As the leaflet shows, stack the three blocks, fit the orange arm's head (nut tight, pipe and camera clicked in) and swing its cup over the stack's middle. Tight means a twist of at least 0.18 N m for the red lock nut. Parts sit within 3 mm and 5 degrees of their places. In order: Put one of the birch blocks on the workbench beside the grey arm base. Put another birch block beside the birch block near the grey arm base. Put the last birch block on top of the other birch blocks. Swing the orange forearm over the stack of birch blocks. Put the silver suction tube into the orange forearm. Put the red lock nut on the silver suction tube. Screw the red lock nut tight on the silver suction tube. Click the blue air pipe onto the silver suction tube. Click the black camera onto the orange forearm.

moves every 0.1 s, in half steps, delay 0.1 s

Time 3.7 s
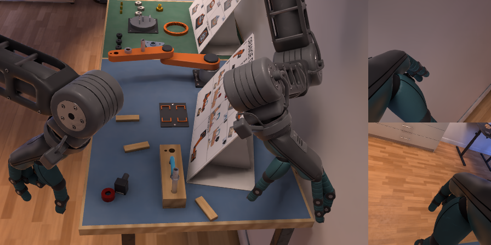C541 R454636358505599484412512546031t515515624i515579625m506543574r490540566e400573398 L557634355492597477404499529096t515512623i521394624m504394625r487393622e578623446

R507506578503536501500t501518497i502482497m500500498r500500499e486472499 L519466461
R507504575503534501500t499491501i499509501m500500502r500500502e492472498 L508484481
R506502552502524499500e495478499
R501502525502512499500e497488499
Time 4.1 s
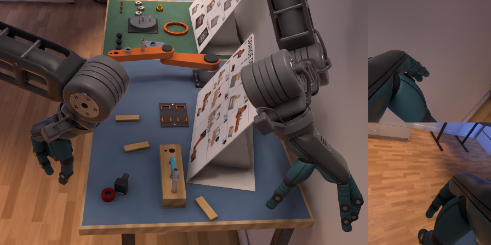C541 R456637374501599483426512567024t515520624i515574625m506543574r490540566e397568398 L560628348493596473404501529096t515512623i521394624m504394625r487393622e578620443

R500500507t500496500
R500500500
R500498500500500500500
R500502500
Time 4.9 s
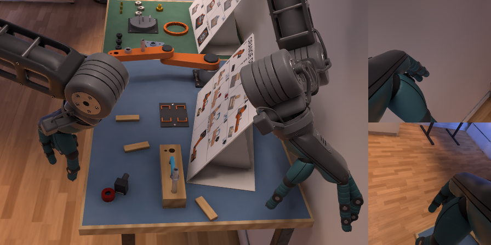C541 R458640377504599485429513570030t515516624i515578625m506543574r490540566e397569398 L560628348493596472404501528096t515512623i521394624m504394625r487393622e578621443

R515540528504510488500
R522548536505512485500
R527554545508516481500
R529560553509518480500
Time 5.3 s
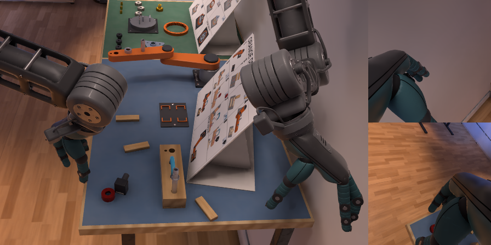C541 R463650385513598488438517577030t515516624i515578625m506543574r490540566e395575400 L560628348493596473404501528096t515512623i521394624m504394625r487393622e578621443

R530564559511522479500
R536564567512524477500
R538564575513528476500
R540564583515532475500e479560538
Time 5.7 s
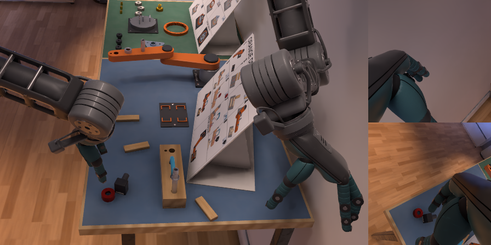C541 R471663399526596493456519588030t515516624i515578625m506543574r490540566e393585404 L560628348493596473404501528096t515512623i521394624m504394625r487393622e578621443

R543562588520536474500e477564544
R547556593522540475500e477560547
R546550596523544477500e477558551
R548542600526546477500e474556558
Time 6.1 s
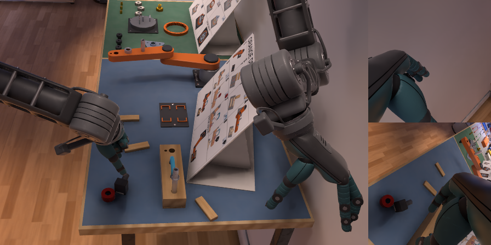C541 R479673415539592497482511598030t515516624i515578625m506543574r490540566e388597414 L560628348493596473404501528096t515512623i521394624m504394625r487393622e578621443

R547536602527550479500e472554563
R546530601530554480500e471550569
R543522600534556482500e471546573
R540514595535558484500e470542579
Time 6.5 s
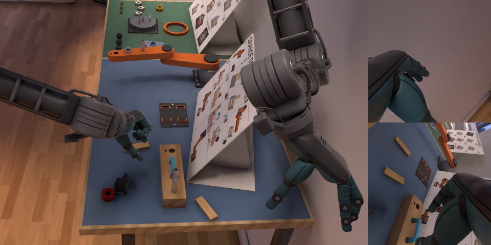C541 R491680438551586499524487596030t515516624i515578625m506543574r490540566e383608427 L560628348493596473404501529096t515512623i521394624m504394625r487393622e578621443

R538506591537560487500e469536581
R531502586539562491500e469530584
R527498580542562491500e470522586
R520494572543564493500e471516587
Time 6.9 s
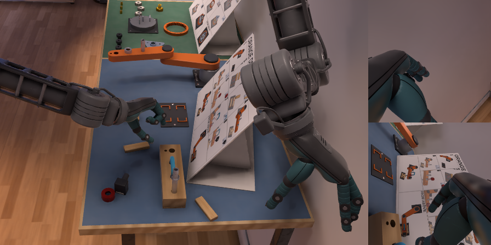C541 R497680453555583499555465575030t515516624i515578625m506543574r490540566e378614444 L560628348493596473404501529096t515512623i521394624m504394625r487393622e578621443

R513492565542564496500e471508587
R504492561544564499500e470502586
R498490555543562502500e471496585
R490490550543562502500e472490582
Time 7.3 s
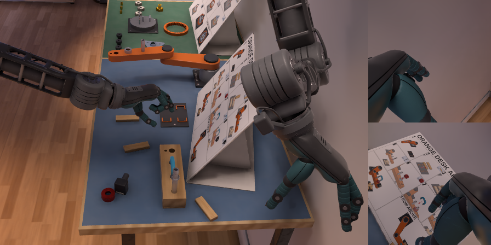C541 R498678467555584499581447524030t515516624i515578625m506543574r490540566e372615461 L560628348493596473404501529096t515512623i521394624m504394625r487393622e578621443

R483490545541560503500e473484579
R475492540541560506500e474480574
R471492538539558507500e477476570
R466492537537556508500e479472566
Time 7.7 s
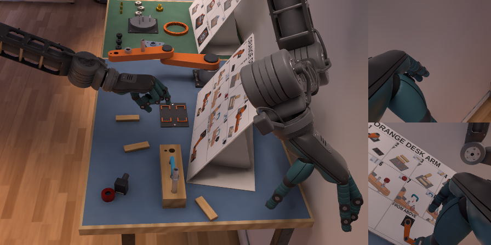C541 R493677474552585501584449479030t515516624i515578625m506543574r490540566e367611476 L560628348493596473404501529096t515512623i521394624m504394625r487393622e578621443

R461492535536554509500
R455494534532552511500
R452494533529548510500
R450496533528546511500e483464545
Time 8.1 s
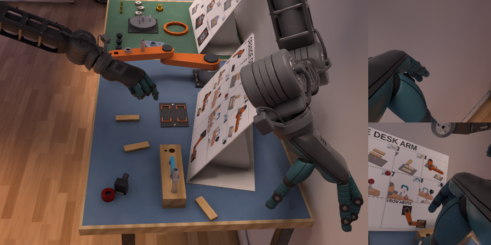C541 R484676482547588503572464440030t515516624i515578625m506543574r490540566e363604486 L560628348493596473404501529096t515512623i521394624m504394625r487393622e578621443

R450494533526544512500e486464543
R451492531523540512500e488466538
R452492529521536511500e487466529
R454492528518534510500e489470525
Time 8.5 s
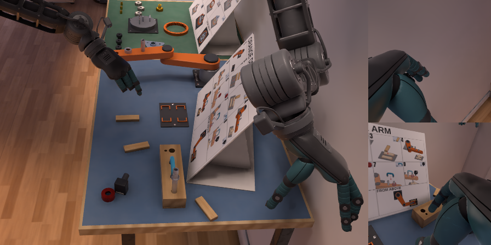C541 R474674488541591506553482417030t515516624i515578625m506543574r490540566e360597494 L560628348493596473404501528096t515512623i521394624m504394625r487393622e578621443

R457492526516530511500e492472521
R461492524513526511500e492474519
R465492519512522509500
R469494518510520508500
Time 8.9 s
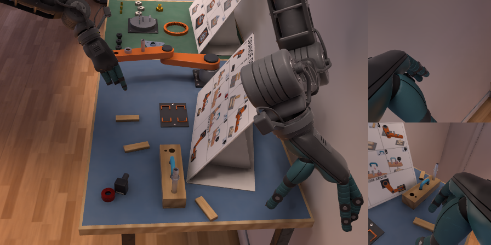C541 R464672494536593508535495406030t515516624i515578625m506543574r490540566e358591497 L560628348493596472404501528096t515512623i521394624m504394625r487393622e578621443

R474494515507516508500
R479494512506512506500
R486496508505508504500
R493498504
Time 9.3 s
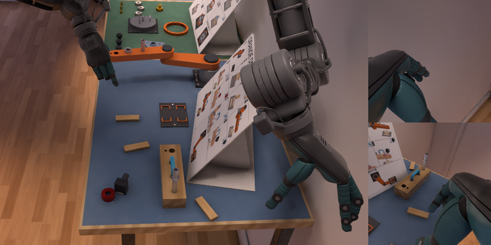C541 R460671496533594509527500404030t515516624i515578625m506543574r490540566e357589498 L560628348493596473404501528096t515512623i521394624m504394625r487393622e578621443

R497498502501502502500
R498500501
R500500500
hold
hold
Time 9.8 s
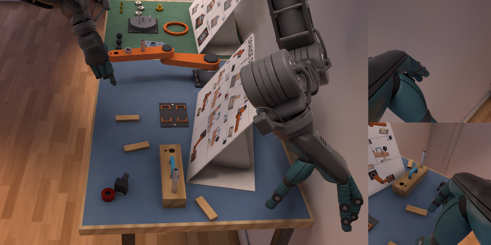C541 R460671496533594509527500404030t515516624i515578625m506543574r490540566e357589499 L560628348493596472404501528096t515512623i521394624m504394625r487393622e578621443

hold
R518530510498506508500
R534560522496510516500
R545584529495512519500
R538592524495512519500
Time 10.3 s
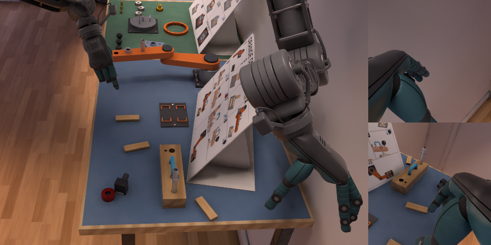C541 R464679499526596506523500403030t515516624i515578625m506543574r490540566e366597509 L560628348493596473404501528096t515512623i521394624m504394625r487393622e578621443

R525596515498508515500
R518592510499506510500
R508578505
R504558502
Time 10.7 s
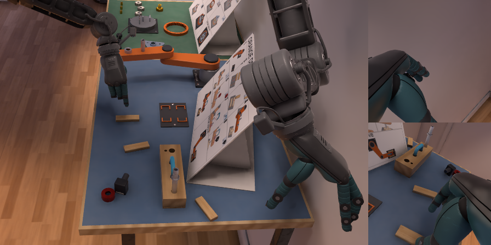C541 R469700502517598503517500401030t515516624i515578625m506543574r490540566e379607515 L560628348493596473404501528096t515512623i521394624m504394625r487393622e578621443

R500530500 L500500500
R500510500
hold
R500500500
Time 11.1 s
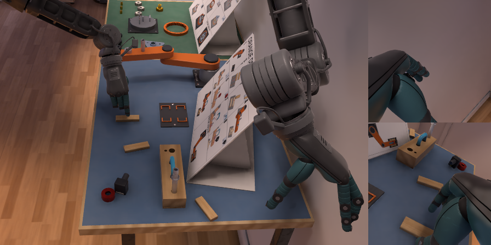C541 R469704502517598503517500401030t515516624i515578625m506543574r490540566e381609514 L560628348493596473404501528096t515512623i521394624m504394625r487393622e578621443

hold
R497508499502500492500
R496514500503502482500
R493518500504504476500
R497516502506504478500
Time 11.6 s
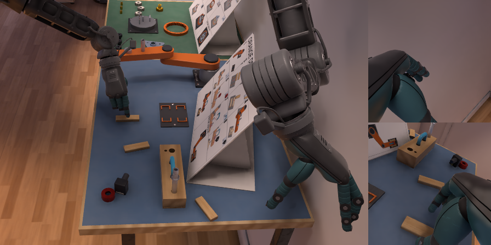C541 R469706502527596504515500401030t515516624i515578625m506543574r490540566e379609512 L560628348493596472404501528096t515512623i521394624m504394625r487393622e578621443

R498510501
hold
hold
hold
R500506500
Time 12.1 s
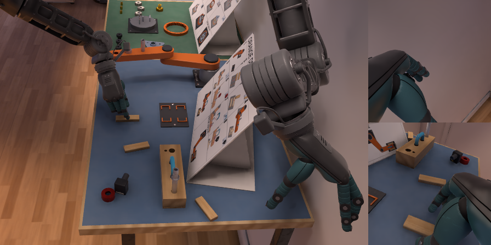C541 R469708502532594505514501401030t515516624i515578625m506543574r490540566e378609510 L560628348493596473404501528096t515512623i521394624m504394625r487393622e578621443

R500510500
R500512500
R502510499
R502510499
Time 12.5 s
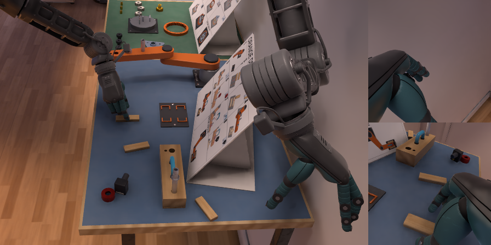C541 R469709503532594505514501401030t515516624i515578625m506543574r490540566e379610510 L560628348493596473404501528096t515512623i521394624m504394625r487393622e578621443

R500512500
R500512500
R500512500
R500512500
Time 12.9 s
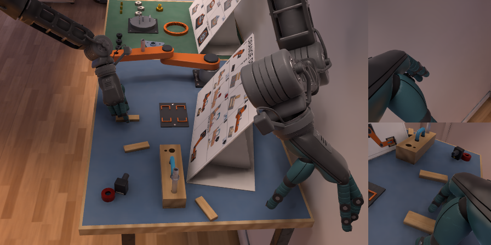C541 R469712502532594505514501401030t515516624i515578625m506543574r490540566e380611510 L560628348493596473404501528096t515512623i521394624m504394625r487393622e578621443

R498512501
R500510500
R500510500
R500500500
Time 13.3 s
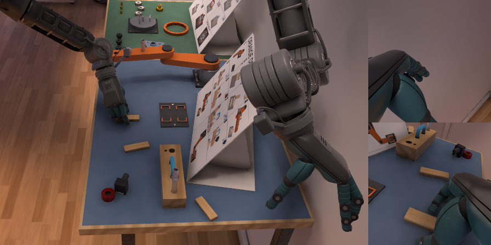C541 R469714502532594505514501401030t515516624i515578625m506543574r490540566e381612510 L560628348493596473404501528096t515512623i521394624m504394625r487393622e578621443

hold
hold
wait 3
R500500496499500498500t500504500i500497500
R500500493t500506500i500495500
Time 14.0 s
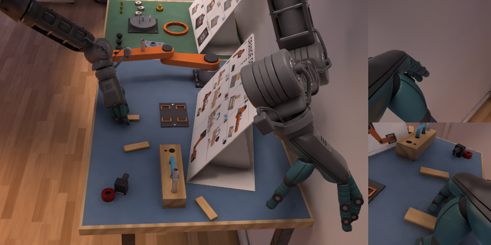C541 R469714502533594505514500401029t515516624i515577625m506543574r490540566e381612510 L560628348493596473404501528096t515512623i521394624m504394625r487393622e578621443

R499500494499500498500
Rt500504500i500496500
Rt500504500i500496500
Ri500496500
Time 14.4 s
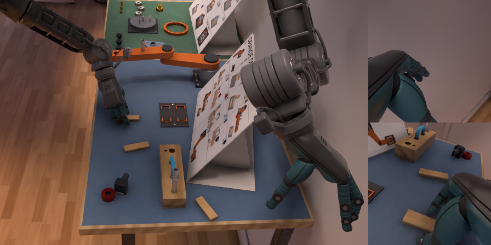C541 R469714501533594505514500401021t515522624i515572625m506543574r490540566e381612509 L560628348493596472404501528096t515512623i521394624m504394625r487393622e578621443

Rt500504500i500496500
Rt500504500i500496500
Ri500496500
Rt500504500i500496500
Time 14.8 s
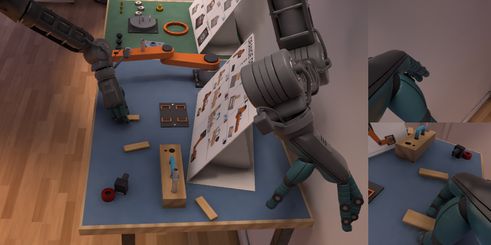C541 R469714502533594505514500401015t516526624i515568625m506543574r490540566e381612509 L560628348493596473404501528096t515512623i521394624m504394625r487393622e578621443

Rt499504500i500496500
Rt499504500i500496500
Rt499505500i500495500
Rt500503499i500497499
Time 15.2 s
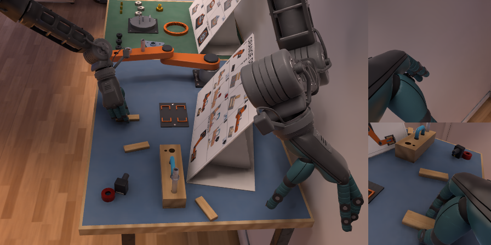C541 R469713502533594505514500401011t516528625i515565626m506543574r490540566e380612509 L560628348493596473404501528096t515512623i521394624m504394625r487393622e578621443

Rt500508498i501493498m500500498r500500498
Rt501513496i502488496m500500497r500500497
R502500499m500500497r500500497
Rt500510498i501491498m500500497r500500497
Rt500506499i501495499m500500497r500500497
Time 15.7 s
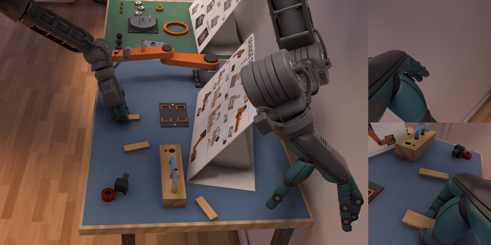C541 R469714501533594505514500401009t516530624i516564625m506544571r490540563e381612509 L560628348493596473404501528096t515512623i521394624m504394625r487393622e578621443

Ri500494499m500500497r500500497
Rm500500497
Rm500500497r500501498
hold
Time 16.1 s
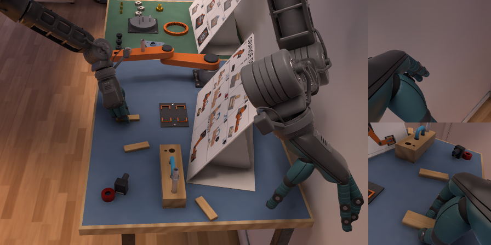C541 R469713501533594505514500401010t515529625i515564626m506544566r490541559e381612509 L560628348493596472404501528096t515512623i521394624m504394625r487393622e578621443

hold
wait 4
R500472500
R503446501500496500500
R516450504500482500500
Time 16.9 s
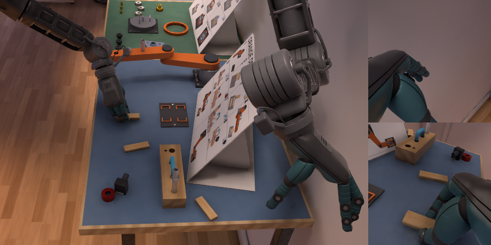C541 R469707502533594506517500401010t515529625i515564626m506544566r490541559e378610510 L560628348493596473404501528096t515512623i521394624m504394625r487393622e578621443

R531476505498470501500
R540492504496464500500
R541494506496462500500
R538496510498462501500
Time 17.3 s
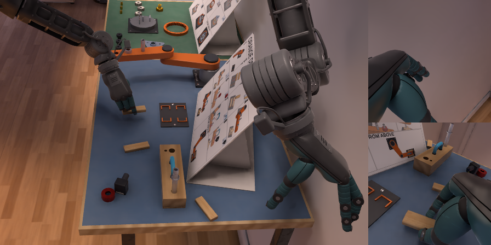C541 R477705503530595512541498409010t515529625i515564626m506544566r490541559e377611507 L560628348493596473404501528096t515512623i521394624m504394625r487393622e578621443

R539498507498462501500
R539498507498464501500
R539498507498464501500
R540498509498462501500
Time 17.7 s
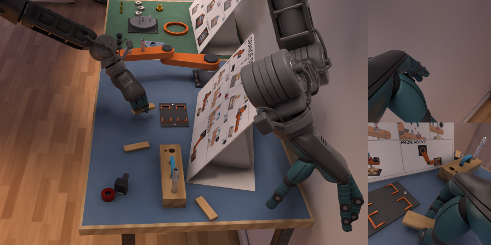C541 R484705505526595517560498420010t515529625i515564626m506544566r490541559e379614504 L560628348493596472404501528096t515512623i521394624m504394625r487393622e578621443

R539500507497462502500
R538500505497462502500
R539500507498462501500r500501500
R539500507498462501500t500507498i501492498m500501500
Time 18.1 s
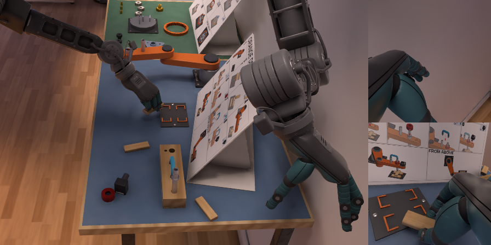C541 R492705507518596522581498442010t515529625i515564626m506544566r490542559e382620498 L560628348493596472404501528096t515512623i521394624m504394625r487393622e578621443

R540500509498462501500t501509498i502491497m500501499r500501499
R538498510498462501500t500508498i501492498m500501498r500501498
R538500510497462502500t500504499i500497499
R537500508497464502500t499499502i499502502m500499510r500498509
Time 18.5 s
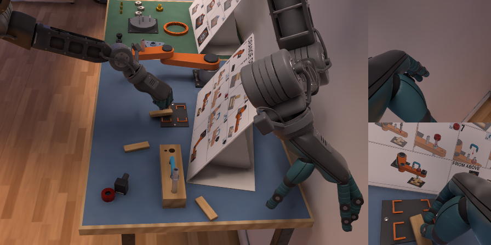C541 R500705508511596524594498466000t516538623i516555623m506545564r490543557e389627486 L560628348493596472404501528096t515512623i521394624m504394625r487393622e578621443

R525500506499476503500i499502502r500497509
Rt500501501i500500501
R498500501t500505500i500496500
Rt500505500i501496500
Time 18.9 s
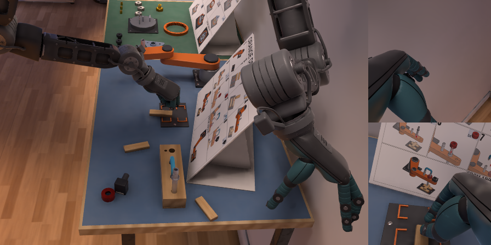C541 R502705509508596525596499473000t515538624i516556625m506544574r490540566e392630480 L560628348493596473404501528096t515512623i521394624m504394625r487393622e578621443

Rt500505500i501496500
R500500500500504500500t500490500i499507500
R496500500500518500500t500480500i499519500
R489500502502532499500
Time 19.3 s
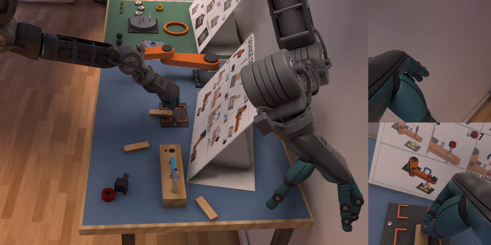C541 R502705509510596524594499465012t515528625i516566626m506544575r490540566e392629483 L561628348493596472404501528096t515512623i521394624m504394625r487393622e578621443

R486500504502538499500i499511500
R487500501502538499500
R490500499500540500500
R488502500500540500500e500474566
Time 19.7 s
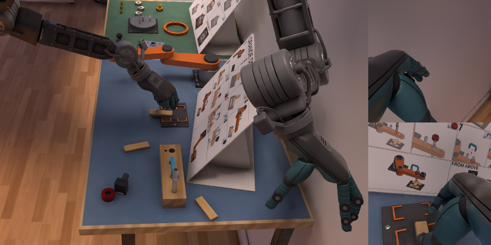C541 R500705509516596522583499444022t515521625i515573626m506544575r490540566e389624498 L560628348493596472404501529096t515512623i521394624m504394625r487393622e578621443

R488500503500540500500
R488500500499540498500
R489500502501540497500
R489500502502538499500
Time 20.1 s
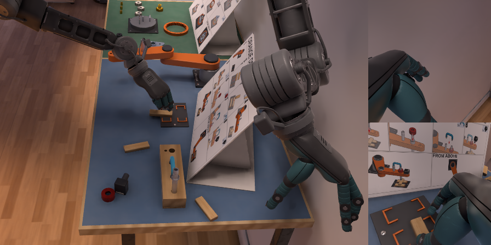C541 R497705509523596517564498423022t515521625i515573626m506544575r490540566e390619510 L560628348493596473404501529096t515512623i521394624m504394625r487393622e578621443

R489500502502538499500
R488500500500540500500
R489500502500540500500
R489500502500540500500
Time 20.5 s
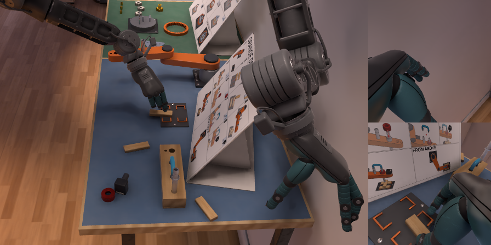C541 R495705509528596510537499407022t515521625i515573626m506544575r490540566e393616517 L560628348493596473404501528096t515512623i521394624m504394625r487393622e578621443

R489500502502540499500
R489500502502538499500
R489500502502538499500
R491500501500538500500
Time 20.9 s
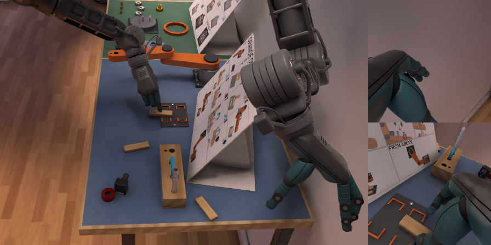C541 R493705509530595503514499401022t515521625i515573626m506544575r490540566e398614521 L560628348493596473404501528096t515512623i521394624m504394625r487393622e578621443

R491502501501532502500
R494500501500524500500
R496500500500514500500
hold
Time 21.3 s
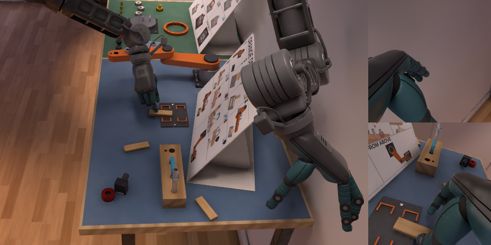C541 R492705509530595498496499400022t515521625i515573626m506544575r490540566e401613524 L560628348493596473404501528096t515512623i521394624m504394625r487393622e578621443

hold
hold
R501520502502494496500
R503536505505490492500
